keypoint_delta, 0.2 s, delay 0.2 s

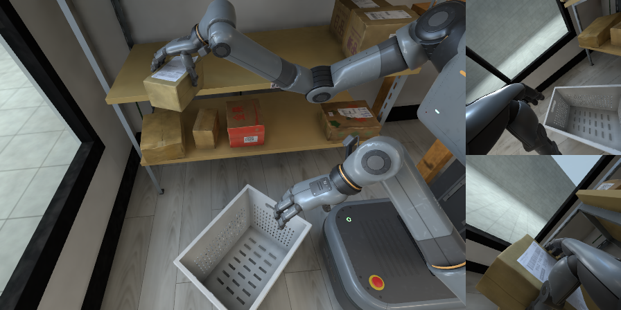R -198 354 670, -28 96 8, -91 -29 28, 96, tips 17 -12 121, 30 115 117, 6 111 122, -19 113 118. L 134 528 296, 0 100 0, 100 0 7, 96, tips 17 13 122, 29 -106 123, 6 -107 125, -18 -107 121. Camera 1176, -5 73 68, 100 7 0

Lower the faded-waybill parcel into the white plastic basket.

R536513415500499511499503462t501516503i502495502m499492501r500494502 L500500500501500500501499500
